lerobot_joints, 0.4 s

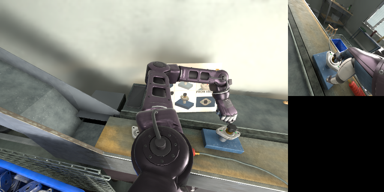R joints 82 70 105 91 -122 -66 82, -178 -520 132, -11 -8 -99, -62 79 0, 32, tips 13 6 104, 14 64 106, 6 37 62, -9 34 56, -18 34 49. Torso joints 594. Base. Head -72 42. Camera 76 -83 577, 23 -70 -67, -95 -31 0
{"j1.pos": 81.9, "j2.pos": 70.2, "j3.pos": 104.8, "j4.pos": 90.9, "j5.pos": -122.2, "j6.pos": -66.3, "j7.pos": 82.4, "grip.pos": 39, "thumb_x.pos": 12.8, "thumb_y.pos": 6.2, "thumb_z.pos": 104.4, "index_x.pos": 13.6, "index_y.pos": 63.9, "index_z.pos": 105.6, "middle_x.pos": 5.6, "middle_y.pos": 36.9, "middle_z.pos": 61.8, "ring_x.pos": -8.6, "ring_y.pos": 33.8, "ring_z.pos": 55.6, "little_x.pos": -18.4, "little_y.pos": 33.5, "little_z.pos": 49.2, "t1.pos": 594.4, "forward.pos": 0.0, "left.pos": 0.0, "turn_left.pos": 0.0, "pan.pos": -71.9, "tilt.pos": 42.0}

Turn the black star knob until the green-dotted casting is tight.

{"j1.pos": 81.5, "j2.pos": 74.2, "j3.pos": 105.8, "j4.pos": 89.1, "j5.pos": -122.4, "j6.pos": -64.4, "j7.pos": 81.0, "grip.pos": 48, "thumb_x.pos": 12.8, "thumb_y.pos": 6.1, "thumb_z.pos": 104.3, "index_x.pos": 13.1, "index_y.pos": 79.1, "index_z.pos": 104.7, "middle_x.pos": 5.6, "middle_y.pos": 36.9, "middle_z.pos": 61.9, "ring_x.pos": -8.7, "ring_y.pos": 33.7, "ring_z.pos": 55.0, "little_x.pos": -18.2, "little_y.pos": 33.8, "little_z.pos": 48.5, "t1.pos": 594.3, "forward.pos": 0.3, "left.pos": 0.1, "turn_left.pos": 0.0, "pan.pos": -71.8, "tilt.pos": 42.0}
